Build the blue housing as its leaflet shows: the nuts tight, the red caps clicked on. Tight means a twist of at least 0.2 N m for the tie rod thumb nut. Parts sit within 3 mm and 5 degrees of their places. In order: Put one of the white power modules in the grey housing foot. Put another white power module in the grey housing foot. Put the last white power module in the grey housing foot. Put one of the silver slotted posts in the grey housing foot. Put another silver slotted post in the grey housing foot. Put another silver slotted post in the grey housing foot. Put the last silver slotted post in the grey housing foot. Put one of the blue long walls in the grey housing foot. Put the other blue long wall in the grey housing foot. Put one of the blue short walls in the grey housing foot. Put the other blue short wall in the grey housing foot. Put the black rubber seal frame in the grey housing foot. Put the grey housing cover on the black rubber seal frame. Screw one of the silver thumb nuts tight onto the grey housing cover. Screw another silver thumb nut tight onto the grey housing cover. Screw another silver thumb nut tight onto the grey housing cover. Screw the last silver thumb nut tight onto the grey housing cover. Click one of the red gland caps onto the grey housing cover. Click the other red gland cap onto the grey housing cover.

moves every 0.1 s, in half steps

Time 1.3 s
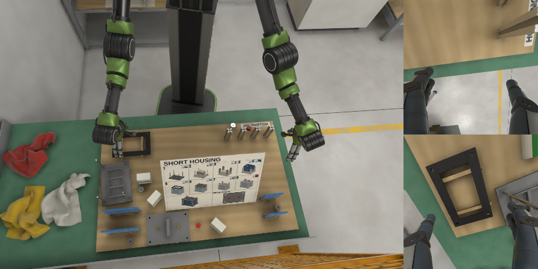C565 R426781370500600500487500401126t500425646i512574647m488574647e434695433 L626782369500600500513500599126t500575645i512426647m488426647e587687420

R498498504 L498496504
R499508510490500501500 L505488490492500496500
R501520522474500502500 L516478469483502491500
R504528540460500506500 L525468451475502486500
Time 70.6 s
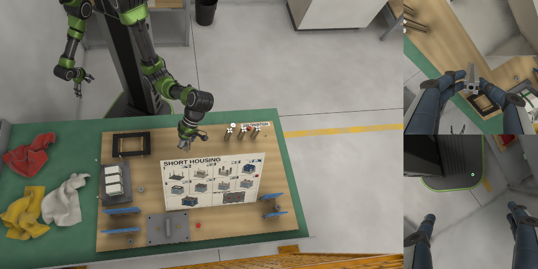C565 R342848488500600500458500409126t500425646i512574647m488574647e362736531 L499748357501600499442500419018t500519644i512483647m488483646e466739429

L365478478499524502500
L365476478499526502500
L365476478499526502500
L365476478499526502500
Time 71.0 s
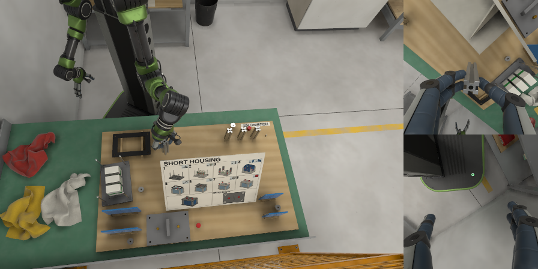C565 R342848488500600500458500409126t500425646i512574647m488574647e362736531 L475744353500600499430499428018t500518644i512483647m488483646e459740429

L365476478500526500500
L365476480500526500500
L365476480498526500500
L367474480499528502500
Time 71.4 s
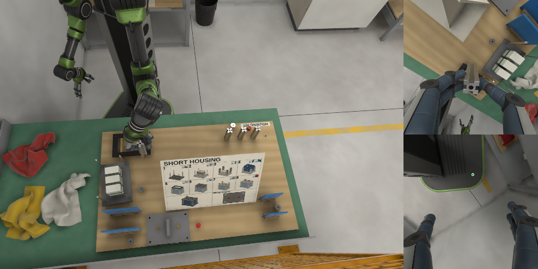C565 R342848488500600500458500409126t500425646i512574647m488574647e362736531 L452740349501600499420500440018t500518644i512483647m488483646e453739426

L365474480499530502500
L365476480499530502500
L366478482500532500500
L366482484500534500500
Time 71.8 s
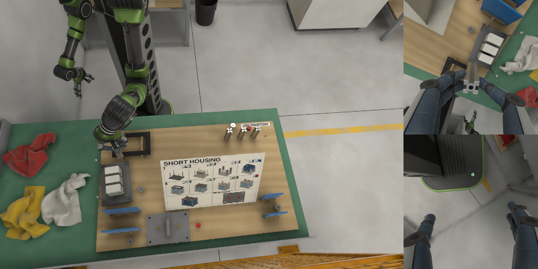C565 R342848488500600500458500409126t500425646i512574647m488574647e362736531 L429737345500600499410500456018t500518644i512483647m488483646e447738420

L368484484500536500500
L377492485502538500500
L390498490502538500500
L420514495502530500500
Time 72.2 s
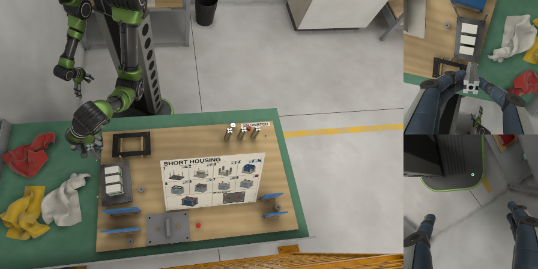C565 R341848488500600500458500409126t500425646i512574647m488574647e362736531 L408736342501600500403501477018t500518644i512483647m488483646e439734413

L450526498502522500500t500488496i500513495m500512496
L478530501
L492522502
L500514502
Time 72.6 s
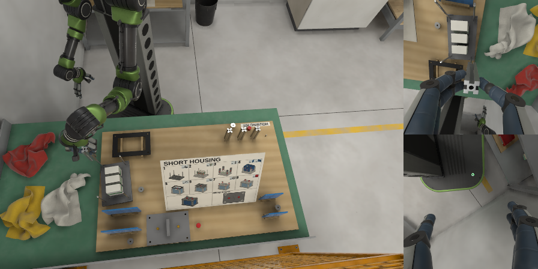C565 R342848488500600500458500409126t500425646i512574647m488574647e362736531 L403741342502600501401502484018t500519644i512484646m488484646e437734413

L500508502
L500504502
L500502502
hold
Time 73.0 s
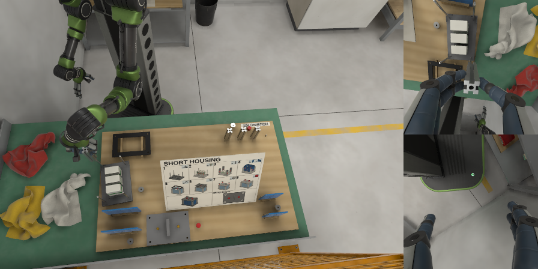C565 R341848488500600500458500409126t500425646i512574647m488574647e362736531 L403742342502600500401502484018t500519644i512484646m488484646e437734414

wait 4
L501498504
L503498505
hold
hold
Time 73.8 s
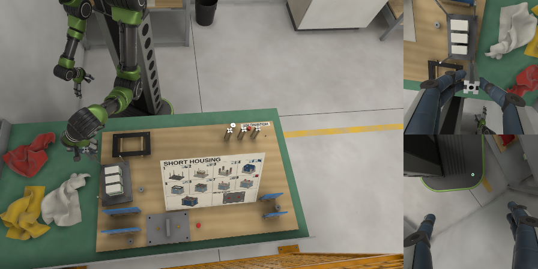C565 R341848488500600500458500409126t500425646i512574647m488574647e362736531 L404742342502600500401502484018t500519644i512484646m488484646e437735414

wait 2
L500502502
L501506504
L501510504
L501508504
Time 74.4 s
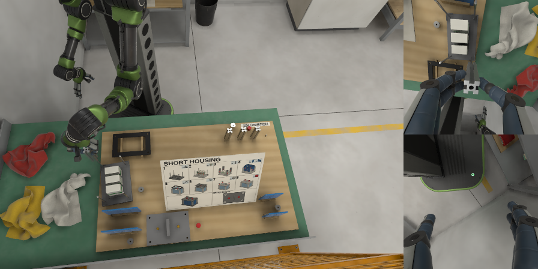C565 R341848488500600500458500409126t500425646i512574647m488574647e362736531 L404743343502600500401502484018t500519644i512484646m488484646e438735415

L500508502
L500506502
L500506502
L500504502
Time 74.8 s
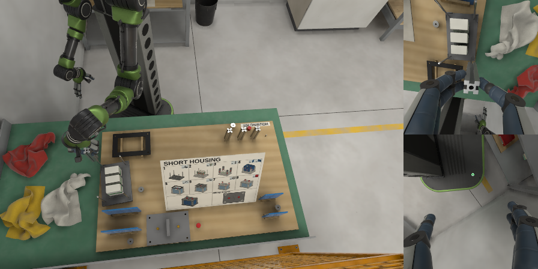C565 R342848488500600500458500409126t500425646i512574647m488574647e362736531 L404745343501600500401502484018t500519644i512484646m488484646e438735415

L501506504
hold
L501506504
L500504502
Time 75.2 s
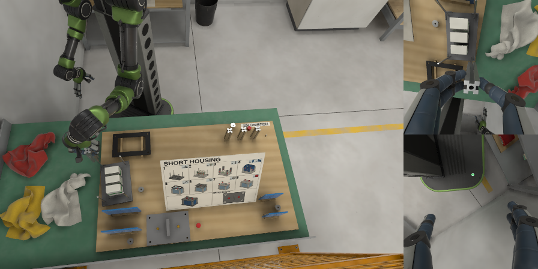C565 R342848488500600500458500409126t500425646i512574647m488574647e362736531 L404746343501600500401502484018t500519644i512484646m488484646e438736416

L500504502
L500504502
L500504502
hold
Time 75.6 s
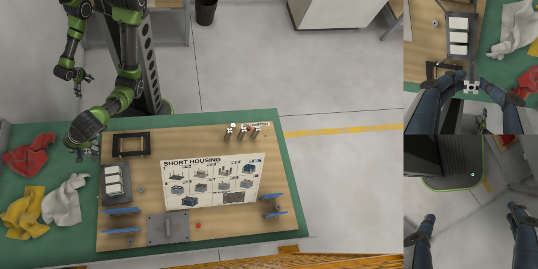C565 R341848488500600500458500409126t500425646i512574647m488574647e362736531 L404747343502600500401502484018t500519644i512484646m488484646e438736417

hold
hold
L500512502500496500500
L502532501500494500500
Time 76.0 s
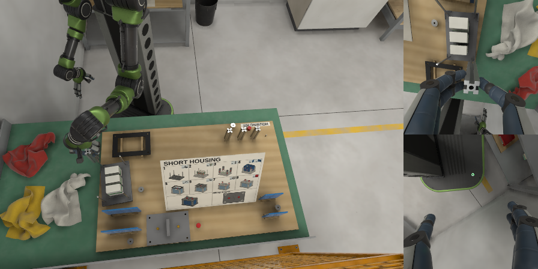C565 R341848488500600500458500409126t500425646i512574647m488574647e362736531 L404748343502600500402502483018t500519644i512484646m488484646e438736417

L502562501500494500500
L502588501
L502604501497500497500
L502606501497500495500
